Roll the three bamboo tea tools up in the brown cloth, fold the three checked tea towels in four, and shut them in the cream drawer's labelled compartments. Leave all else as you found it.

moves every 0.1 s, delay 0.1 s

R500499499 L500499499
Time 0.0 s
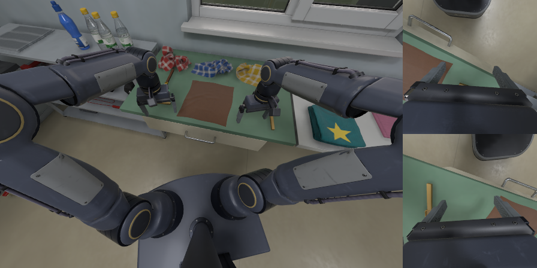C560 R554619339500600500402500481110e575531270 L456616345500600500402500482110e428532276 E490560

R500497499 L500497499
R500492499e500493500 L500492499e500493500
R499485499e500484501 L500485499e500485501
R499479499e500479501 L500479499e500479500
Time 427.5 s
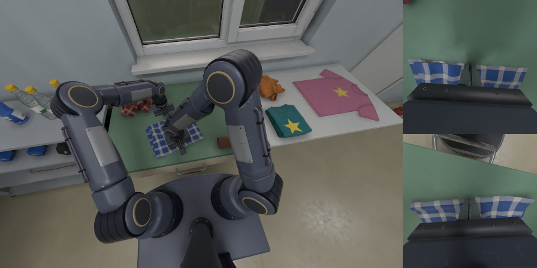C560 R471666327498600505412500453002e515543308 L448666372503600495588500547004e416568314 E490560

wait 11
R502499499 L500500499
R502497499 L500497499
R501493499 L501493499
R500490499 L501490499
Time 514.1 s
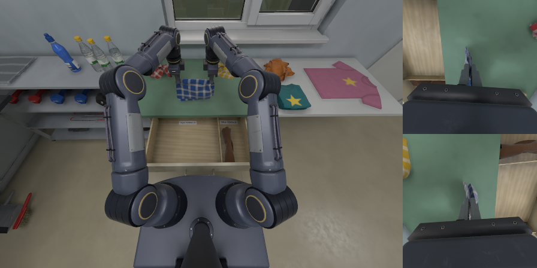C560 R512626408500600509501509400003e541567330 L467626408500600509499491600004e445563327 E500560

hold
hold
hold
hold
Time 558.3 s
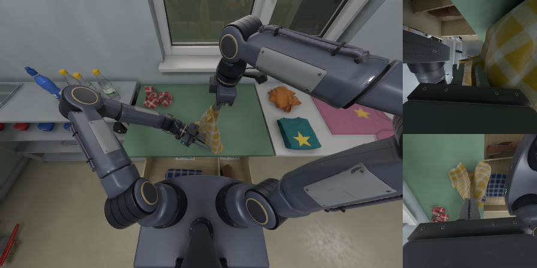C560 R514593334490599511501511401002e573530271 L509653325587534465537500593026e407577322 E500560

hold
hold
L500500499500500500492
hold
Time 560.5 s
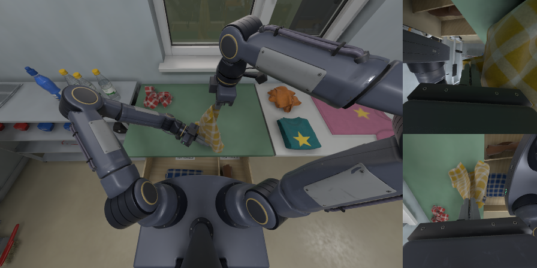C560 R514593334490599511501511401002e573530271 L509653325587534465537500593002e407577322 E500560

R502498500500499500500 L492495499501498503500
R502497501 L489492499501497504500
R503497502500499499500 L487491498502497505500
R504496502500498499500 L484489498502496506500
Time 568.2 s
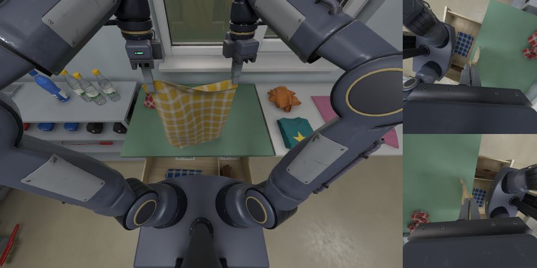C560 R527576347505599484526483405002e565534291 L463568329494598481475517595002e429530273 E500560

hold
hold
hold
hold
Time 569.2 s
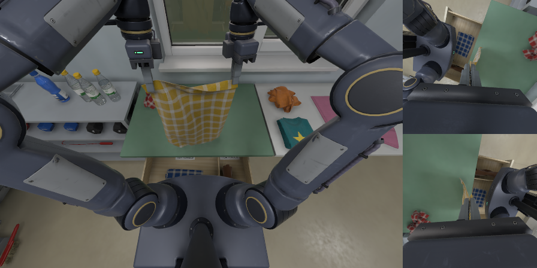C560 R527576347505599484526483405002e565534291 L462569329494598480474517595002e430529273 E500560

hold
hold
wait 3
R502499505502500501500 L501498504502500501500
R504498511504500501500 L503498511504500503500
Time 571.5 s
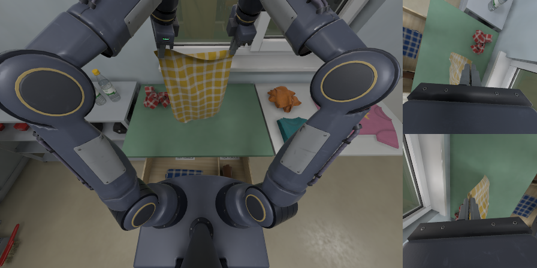C560 R528574390491594534525535410002e564538300 L463567372469591527475465591002e444532289 E500560

R494501516506500502500 L494501515506500501500
R496501511505500501500 L495501511505500501500
R497501507504500501500 L497501507504500501500
R498502505503500501500 L499502505503500501500
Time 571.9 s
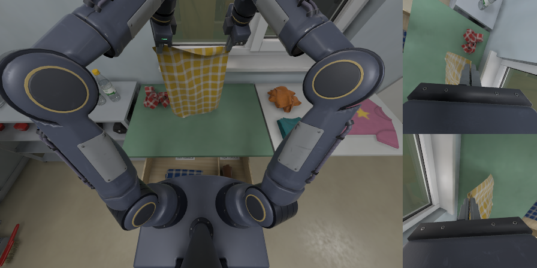C560 R526575397489590542524543413002e562540302 L460568379467588534476457587002e444533291 E500560

R499502504502500501500 L499502504503500500500
R499503503502500500500 L499503503502500500500
R499504502502500500500 L499503501
R499504500 L500504500501500500500
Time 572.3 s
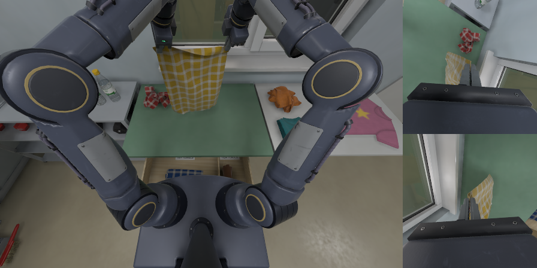C560 R525576400488589544523546414002e563540303 L459569382466586537477454586002e444533291 E500560

R501506496500500500500 L500506497
R502508493499500500500 L501508493499500500500
R503510489498500499500 L503511488498500500500
R503512485497500499500 L504513485497500499500
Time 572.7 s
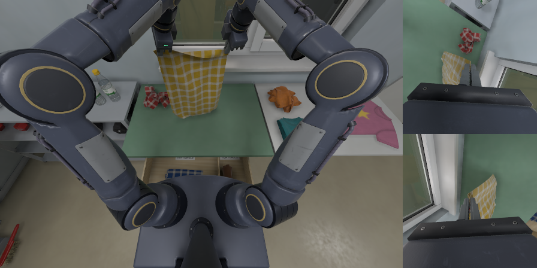C560 R525579399488589545523546414002e564539302 L459572381466586537477454586002e443533290 E500560

R504514482496500499500 L504514483496500499500
R504515482496500499500 L504514482496500499500
R505516482496500499500 L505516481496500499500
R505517481496500499500 L505517481496500498500
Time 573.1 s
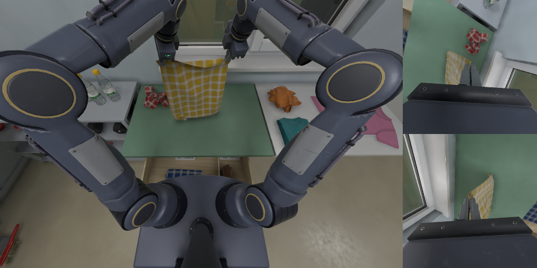C560 R527585393489591540524541412002e566538298 L461578375467589533476459588002e442532287 E500560

R505518479495500499500 L505518480495500498500
R505519479494500499500 L505519479495500499500
R506520478494500498500 L505520478494500499500
R506521477494500498500 L506521477494500498500
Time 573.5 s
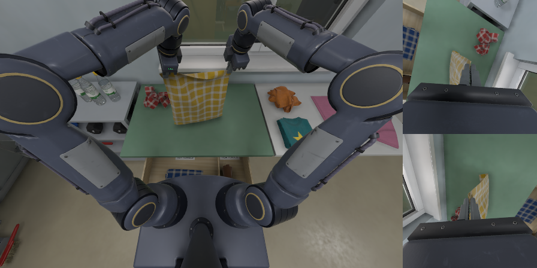C560 R529594384491594533524535409002e569536294 L464586366469591527475465590002e440531285 E500560

R506521476494500498500 L506521476494500498500
R506521476494500499500 L506521476494500498500
R506521476494500499500 L506521476494500498500
R506520477494500498500 L505521477494500499500
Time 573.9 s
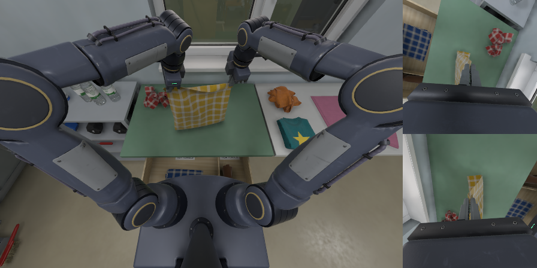C560 R532603375493597525525526407002e571535291 L466596357472594518475474593002e438530282 E500560

R506522476495500498500 L506522476494500499500
R506522476495500499500 L506522476495500498500
R506524474494500499500 L507524474495500498500
R506525473494500498500 L507525473494500498500
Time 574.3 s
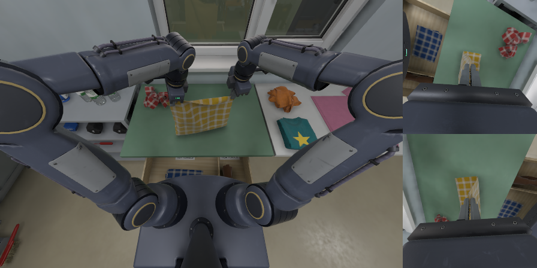C560 R535613365495598518526518405002e573534288 L469606347473596511474482595002e437530281 E500560

R507526473494500498500 L507526473494500498500
R507526472494500499500 L506526472494500498500
R507525473495500499500 L507525473495500499500
R506523475495500498500 L507523475495500499500
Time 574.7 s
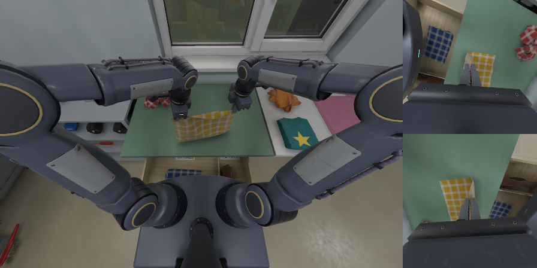C560 R538625353498600509526509404002e574534286 L472617335476597503474491596002e437530281 E500560

R505521477495500499500 L506521477495500498500
R504518480496500499500 L504518480496500498500
R504513486497500499500 L503513486497500499500
R503509489 L502510489
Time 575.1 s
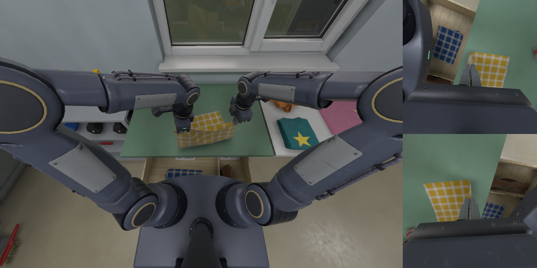C560 R540634344499600502526502403002e575534285 L475627326478597496474498596002e438530282 E500560

R501505494 L501505494499500500500
L500501497499500500500
R500499499499499500500
hold
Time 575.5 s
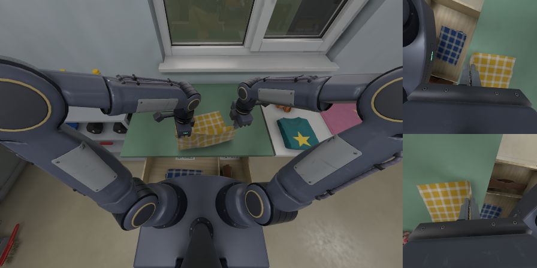C560 R541637341500600501526501403002e575534286 L475630323478597494474500597002e439530283 E500560

hold
L500499499
hold
hold
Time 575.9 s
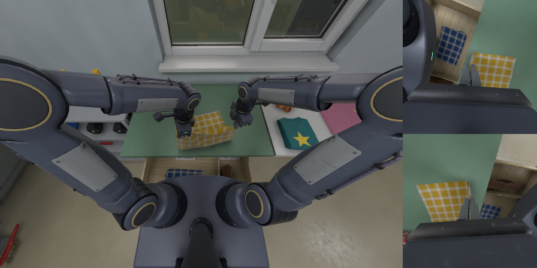C560 R541637341500600500527500404002e575534286 L475629323478597494474500596002e439530283 E500560

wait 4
R499501503 L499502504499500499500
R497504507498500499500 L497505509498500499500
R496506512497500499500 L496508514497500499500
R496508514497500499500 L496510517497500499500
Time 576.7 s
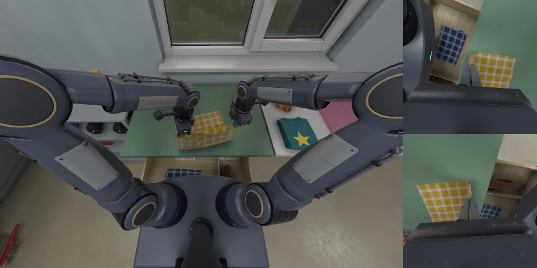C560 R540637343500600499527499404002e574535289 L475631326479597493474502596002e439531285 E500560

R496509516497500499500 L495512520497500499500
R496509517496500499500 L494512521497500499500
R495509518496500499500 L494512521496500499500
R495510518496500499500 L495513521496500499500
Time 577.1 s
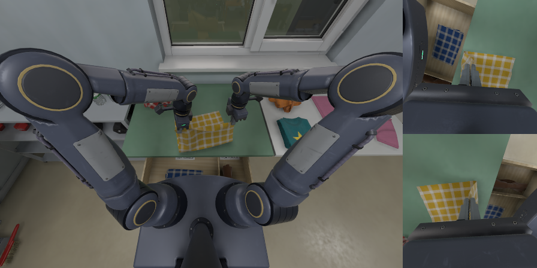C560 R539641350502600493527493404002e572539298 L473636334480597488474507596002e441534293 E500560

R495511518496500499500 L495514521496500499500
R496512517497500499500 L494514520496500499500
R496512518496500498500 L494514521496500499500
R495513519496500498500 L495515522496500499500
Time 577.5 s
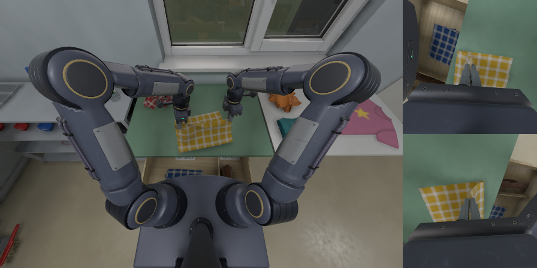C560 R537646358503599487527487404002e568545309 L470642344481596481474514596002e443539303 E500560

R494514519496500499500 L494517523496500499500
R495515519496500499500 L494518522496500499500
R496515517496500499500 L495517520496500498500
R496515516496500499500 L495517520496500498500
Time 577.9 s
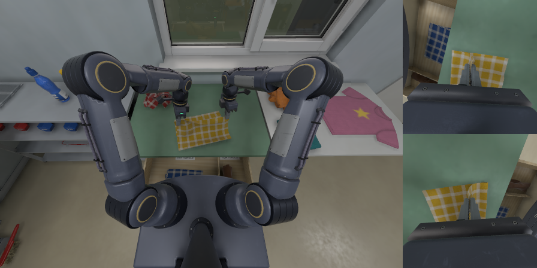C560 R534653367505598481526480406002e564554319 L468649353483595475474520594002e445547313 E500560

R496514516496500499500 L495517519496500498500
R496514515496500499500 L496517517496500499500
R496515514496500498500 L496517517496500498500
R496516514496500498500 L495517516497500498500
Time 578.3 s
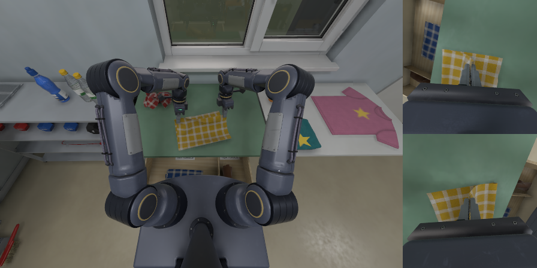C560 R533659374507596474526474407002e559564328 L466657362485594469475527593002e446557322 E500560

R496516513496500499500 L495518515497500498500
R497514512497500499500 L496517514497499498500
R498513509498500499500 L498515511498499498500
R497512507 L498514508499500498500
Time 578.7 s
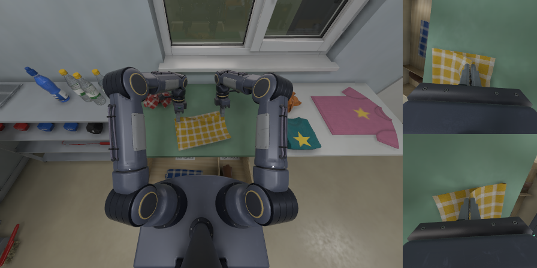C560 R531666380509595469525467409002e554575334 L464665369489592464475533591002e446567329 E500560

R498511504499500500500 L498513505
R499509503 L499511503500499499500
R500509502 L499510502500499498500
R500508501 L499509501
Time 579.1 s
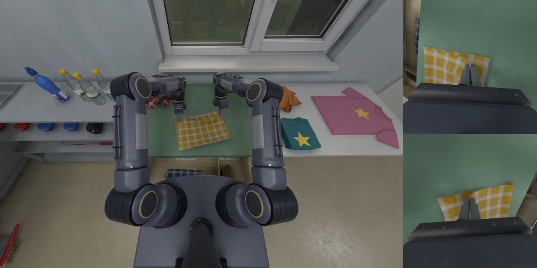C560 R530671383509594467525466409002e552581337 L463671372491592463475534591002e445573332 E500560

R499507500 L500508501501500499500
R499506501 L500508501501499499500
R500505500 L499506500
R500503500 L500504500
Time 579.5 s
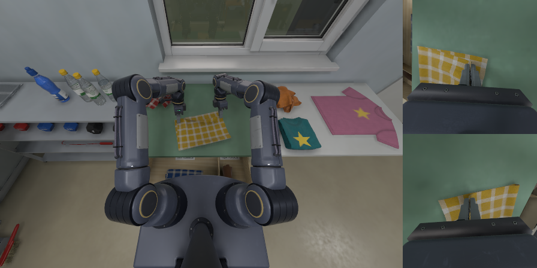C560 R530675384509594467525466409002e551584338 L463675373493593463475534591002e445576334 E500560

R500501499 L500501500
hold
L500499499
hold
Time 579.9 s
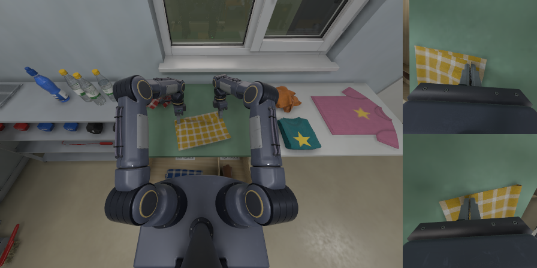C560 R530676384509594467525466409002e551585338 L463676373493593463475534591002e445577334 E500560

hold
hold
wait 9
R500499500501500500510 L500499500501500499510
R500499501503500501519 L499499501503500499512
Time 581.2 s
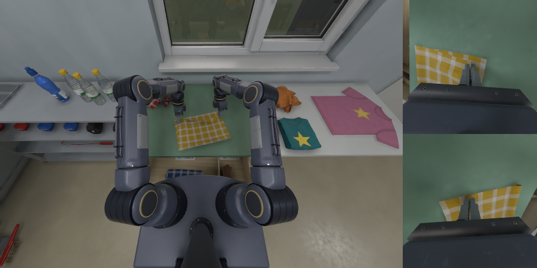C560 R530676384509594467525466409002e551585338 L463676373493593463475534591002e445577334 E500560

R499498502504500501500 L499499501504500500500
R499498502505500501531 L499498501505500500517
R499499502506500502500 L499499502506500500500
R499498503506500502513 L498499503506499499507
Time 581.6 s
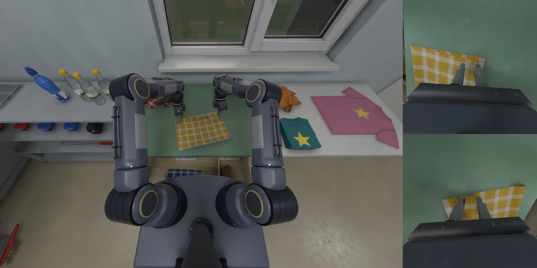C560 R530676385508596473526472407033e552582337 L462676374494595470475528593023e444574333 E500560

R499498504506500502500 L499498503507499499500
R499498504507500502509 L498498503507499500506
R499499503507500502500 L499498503507500500500
R499498503506500501509 L499499503506500499506
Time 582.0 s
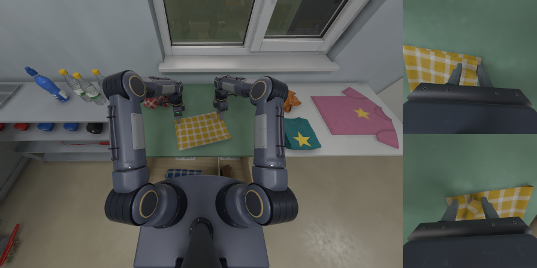C560 R529675387504598483526483405053e554578335 L462675376495598479474519595036e442570331 E500560

R499499502505500501500 L499499502506499499500
R499499502505500501500 L498499502505499500500
R500499501504500501500 L499499501503500500500
L500499501502500500500
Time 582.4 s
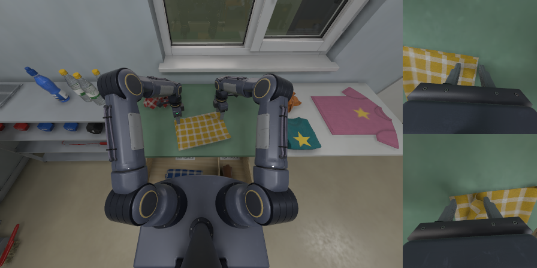C560 R529675389503600491527490404062e556575334 L461675377496599487474512596042e441567329 E500560

R500499500 L500499500
hold
hold
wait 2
R500501499502500501500 L500496499502502499500
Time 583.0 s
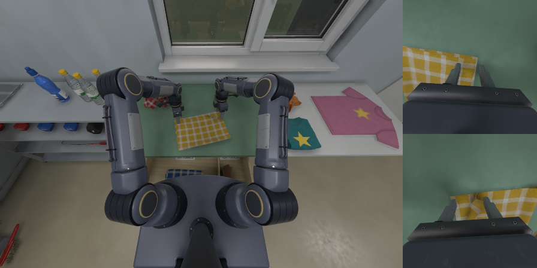C560 R529675389503600491527491404062e556575334 L461675378496599488474511596042e441567329 E500560

R500502499504500501500 L500492499503503499500
R500503499505500501500 L500489499504504499500
R500503500505500501500 L501487499505505498500
R500503500504500501500 L500486499506507498500
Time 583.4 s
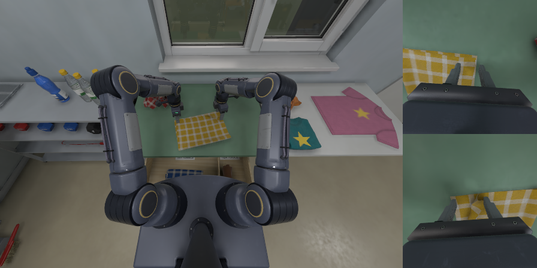C560 R528676389501600497527497404062e557573333 L461672378497600493479506597042e440564327 E500560

R500502500503500501500 L499485499505507498500
R500501502 L500488499503507498500
R500500504 L500491500502508498500
R498500506 L501493500501509499500
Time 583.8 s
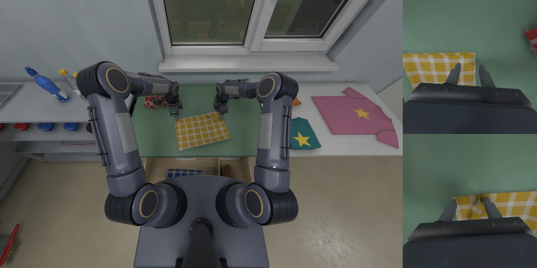C560 R528677390500600500527500404062e557572333 L461667378500600499489501599042e437558322 E500560

R497499507 L502494500501510500500
R497499509 L504494500500512500500
R497499511 L506494500500514499500
R497500512 L507495501500515499500
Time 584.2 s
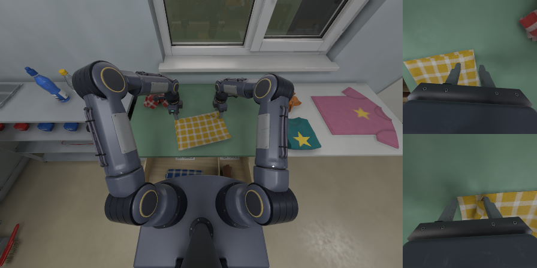C560 R527677394500600500527500404062e556575334 L462664378500600500506500600042e436558322 E500560

R496500512 L508496502500516500500
R496499512 L509496502500518500500
R497499511 L510496502500519500500
R497499510 L510496502500519500500
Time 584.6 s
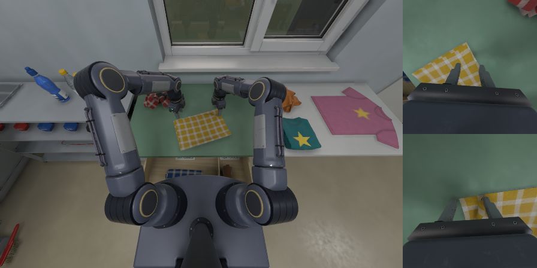C560 R526678399500600500527500404062e554580336 L466663379501600500531500595042e435559322 E500560

R497499509 L511496503500519500500
R498499508 L511497503501518500500
R499499505 L511497503501518500500
R499498503 L511496502500518500500
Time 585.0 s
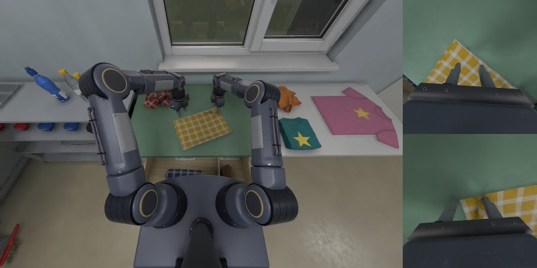C560 R525678403500600500527500404062e552584338 L471662381501600500556500583042e436561324 E500560

R499497501 L511497502500517500500
R500492500 L510498502500516501500
R501486499500500500493 L510497502500515500500
R501482499 L509497502501513500500
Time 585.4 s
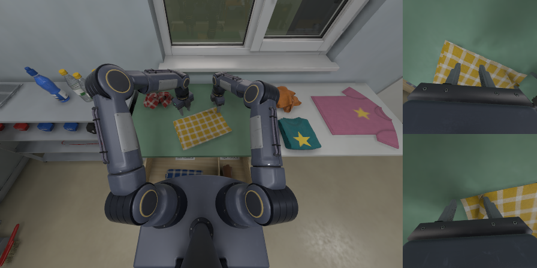C560 R524675404500600500527500404062e551584338 L475660382500600500576500566042e437563325 E500560

R500480499 L507498501501511500500
R500482499 L506498501500509500500
R500485498 L504499501500507500500
R500491499 L502499500500504500500
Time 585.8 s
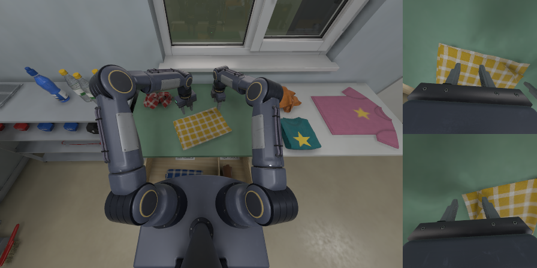C560 R524668404500600500527500404055e551580336 L478660383500600500585500553042e438564326 E500560

R500495499 L501499499
hold
hold
hold
R502498492500504500500 L505500501500501500496
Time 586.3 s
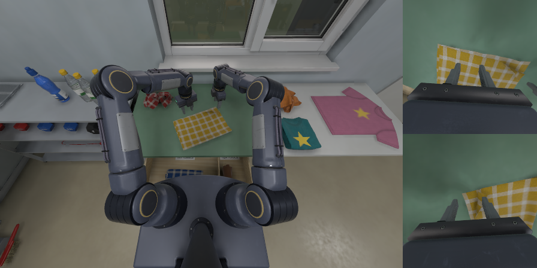C560 R525666404500600500527500404055e552579336 L479660383500600500586500551042e438564327 E500560

R504496485500508500495 L510502502500502500492
R507493478500511500500 L515503503501503500500
R508492474500513500492 L517503504501504500500
R508491470500515500500 L520504506500504500492
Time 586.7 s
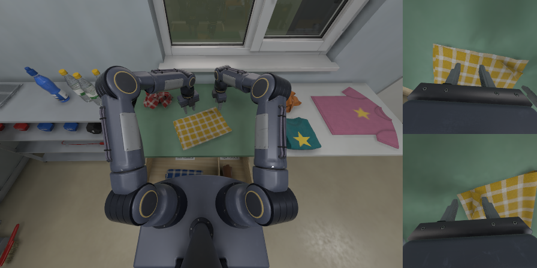C560 R526665399500600500517500401055e554573333 L482661384500600500588500548038e441566328 E500560

R508490467500517500500 L523505507500504500492
R509491465500519500497 L526506507500505500492
R508492466500518500500 L525506506500505500491
R507493467500518500500 L525507507500505500500
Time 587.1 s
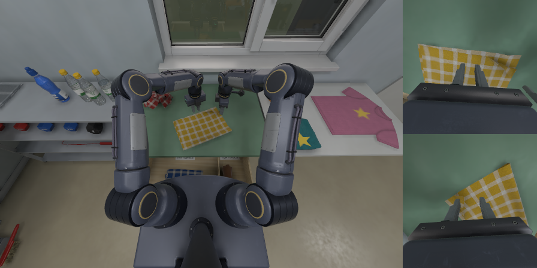C560 R530661385500600501492501400044e558560325 L492663388500600500591500542022e448571332 E500560

R504494470499517500500 L522507507501504500500
R501497471499517500500 L521507506501504500500
R498499474500516500500 L518507505500504500495
R494499475500517500500 L515507504500503499500
